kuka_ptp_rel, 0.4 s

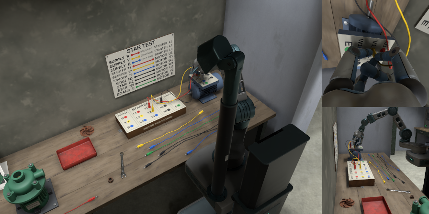R joints 52 -42 27 94 10 33 13, 666 -268 949, 39 -21 -90, 78 -45 44, 0, tips 0 -23 158, 11 0 151, 0 -23 98, -5 0 149. Torso joints 571. Base. Camera -532 624 2006, 67 -32 -67, -49 -87 -7

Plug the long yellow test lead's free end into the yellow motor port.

PTP_REL {A1 -0.21, A2 0.15, A3 -1.28, A4 -0.36, A5 0.22, A6 1.53, A7 -0.30}
GRIP(0.2)
